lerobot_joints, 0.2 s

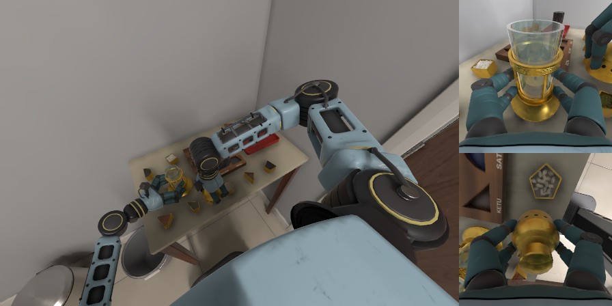R joints 89 44 -107 125 78 -75 -111, 356 -123 63, 0 0 -100, -98 -21 0, 52, tips 19 -34 130, 19 34 131, -19 35 131, -19 -35 131. L joints 4 13 -22 96 78 -50 20, 476 -26 49, 34 -90 -28, -94 -35 0, 44, tips 18 30 130, 19 -30 131, -19 -38 131, -19 37 131. Torso joints 691. Base. Head -33 50. Camera 118 -43 586, 53 -35 -77, -54 -84 0
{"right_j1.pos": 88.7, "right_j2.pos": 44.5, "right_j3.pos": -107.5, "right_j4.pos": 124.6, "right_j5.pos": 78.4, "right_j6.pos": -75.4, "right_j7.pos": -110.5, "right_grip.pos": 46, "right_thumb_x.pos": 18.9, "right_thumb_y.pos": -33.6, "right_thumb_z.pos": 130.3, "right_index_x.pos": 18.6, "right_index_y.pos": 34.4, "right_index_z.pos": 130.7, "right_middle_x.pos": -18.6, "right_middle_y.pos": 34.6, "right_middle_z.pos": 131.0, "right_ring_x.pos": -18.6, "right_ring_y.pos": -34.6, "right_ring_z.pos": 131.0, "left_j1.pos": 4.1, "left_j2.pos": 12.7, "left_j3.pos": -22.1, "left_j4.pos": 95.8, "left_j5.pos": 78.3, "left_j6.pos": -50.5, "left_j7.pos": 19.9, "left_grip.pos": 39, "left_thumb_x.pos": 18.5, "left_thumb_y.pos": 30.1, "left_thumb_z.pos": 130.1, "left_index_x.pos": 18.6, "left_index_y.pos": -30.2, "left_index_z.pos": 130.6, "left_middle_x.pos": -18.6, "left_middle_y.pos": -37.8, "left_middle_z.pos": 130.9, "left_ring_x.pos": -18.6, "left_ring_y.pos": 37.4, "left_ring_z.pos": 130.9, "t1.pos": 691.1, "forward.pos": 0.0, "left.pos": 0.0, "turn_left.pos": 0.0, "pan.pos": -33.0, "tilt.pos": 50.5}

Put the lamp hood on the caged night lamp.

{"right_j1.pos": 95.0, "right_j2.pos": 45.3, "right_j3.pos": -102.4, "right_j4.pos": 126.5, "right_j5.pos": 87.5, "right_j6.pos": -80.7, "right_j7.pos": -112.6, "right_grip.pos": 33, "right_thumb_x.pos": 18.1, "right_thumb_y.pos": -7.3, "right_thumb_z.pos": 122.6, "right_index_x.pos": 18.6, "right_index_y.pos": -6.6, "right_index_z.pos": 114.7, "right_middle_x.pos": -18.6, "right_middle_y.pos": -6.3, "right_middle_z.pos": 115.0, "right_ring_x.pos": -18.6, "right_ring_y.pos": 5.6, "right_ring_z.pos": 116.0, "left_j1.pos": 3.9, "left_j2.pos": 12.8, "left_j3.pos": -21.8, "left_j4.pos": 95.7, "left_j5.pos": 79.0, "left_j6.pos": -50.4, "left_j7.pos": 19.2, "left_grip.pos": 26, "left_thumb_x.pos": 18.4, "left_thumb_y.pos": 7.3, "left_thumb_z.pos": 122.8, "left_index_x.pos": 18.6, "left_index_y.pos": 5.7, "left_index_z.pos": 116.0, "left_middle_x.pos": -18.6, "left_middle_y.pos": 6.1, "left_middle_z.pos": 115.0, "left_ring_x.pos": -18.6, "left_ring_y.pos": -6.4, "left_ring_z.pos": 115.2, "t1.pos": 691.3, "forward.pos": -0.1, "left.pos": -0.2, "turn_left.pos": 0.0, "pan.pos": -33.0, "tilt.pos": 50.5}
